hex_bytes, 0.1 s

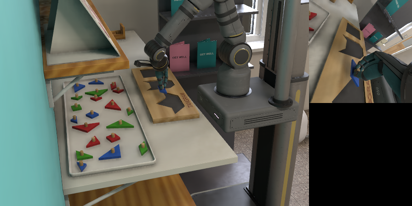R 11 668 1512, -1 100 0, 34 0 94, 7, tips 13 31 105, 20 51 105, 5 50 105. Base. Camera 736, -1 44 90, 100 3 0

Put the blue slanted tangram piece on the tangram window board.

7E4811804807801812F5C800800800800800800800800800800800800
